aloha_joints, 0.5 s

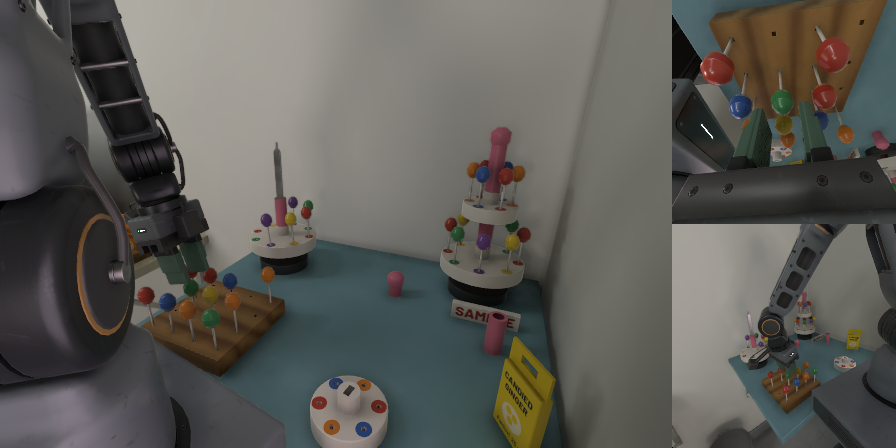R joints -48 17 131 -17 42 139, 297 205 119, 5 -24 -97, 98 21 0, 31. Torso joints 513. Base. Camera 20 -264 385, 78 52 -36, 55 -84 -1
[-0.831, 0.297, 2.280, -0.300, 0.730, 2.427, 0.33, 0.513, 0.000, 0.000, 0.000]

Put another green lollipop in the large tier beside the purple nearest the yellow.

[-0.831, 0.317, 2.280, -0.302, 0.709, 2.431, 0.33, 0.513, 0.000, 0.000, 0.000]
